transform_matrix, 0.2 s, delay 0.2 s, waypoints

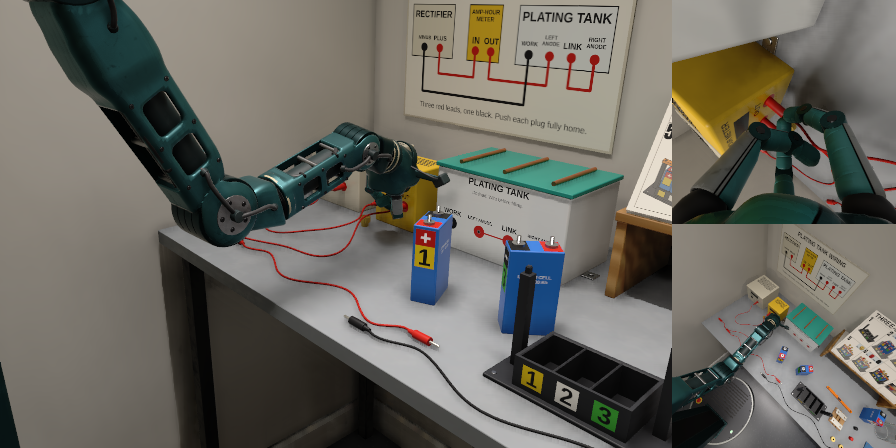R 677 47 60, 50 33 -80, -86 27 -42, 14, tips 0 29 106, 7 4 148, -7 4 148. Base. Camera -183 -644 437, 67 66 -35, 70 -71 0
matrix: -0.079 -0.863 0.498 0.677 -0.903 0.273 0.330 0.047 -0.421 -0.424 -0.802 0.060; gripper: 0.014; thumb: 0.000 0.029 0.106; index: 0.007 0.004 0.148; middle: -0.007 0.004 0.148
base: 0.000 0.000 0.000

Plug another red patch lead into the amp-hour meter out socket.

matrix: -0.083 -0.865 0.496 0.675 -0.904 0.275 0.328 0.048 -0.420 -0.421 -0.804 0.059; gripper: 0.026; thumb: 0.000 0.030 0.106; index: 0.016 0.009 0.147; middle: -0.016 0.009 0.147
